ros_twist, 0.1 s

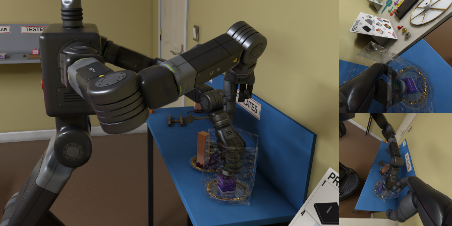R 383 -362 341, 0 0 -100, 34 94 0, 56, tips 15 11 125, 24 82 125, 6 82 126, -10 40 66, -22 39 59. L 461 -199 91, 15 14 -98, -19 97 11, 34, tips 14 -22 124, 24 -71 125, 7 -71 125, -10 -42 57, -22 -42 52. Base. Camera 33 -1186 648, 21 92 -33, 98 -22 1

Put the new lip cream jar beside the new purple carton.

right_twist: {linear: {x: 0.000, y: 0.000, z: 0.000}, angular: {x: 0.00, y: 0.00, z: 0.00}}
right_gripper: {position: 0.056}
right_thumb: {thumb_x: 0.000, thumb_y: 0.000, thumb_z: 0.000}
right_index: {index_x: 0.000, index_y: 0.000, index_z: 0.000}
right_middle: {middle_x: 0.000, middle_y: 0.000, middle_z: 0.000}
right_ring: {ring_x: 0.000, ring_y: 0.000, ring_z: 0.000}
right_little: {little_x: 0.000, little_y: 0.000, little_z: 0.000}
left_twist: {linear: {x: -0.001, y: -0.001, z: -0.019}, angular: {x: 0.00, y: 0.00, z: 0.00}}
left_gripper: {position: 0.019}
left_thumb: {thumb_x: 0.000, thumb_y: 0.000, thumb_z: 0.000}
left_index: {index_x: 0.000, index_y: 0.000, index_z: 0.000}
left_middle: {middle_x: 0.000, middle_y: 0.000, middle_z: 0.000}
left_ring: {ring_x: 0.000, ring_y: 0.000, ring_z: 0.000}
left_little: {little_x: 0.000, little_y: 0.000, little_z: 0.000}
cmd_vel: {linear: {x: 0.000, y: 0.000}, angular: {z: 0.00}}
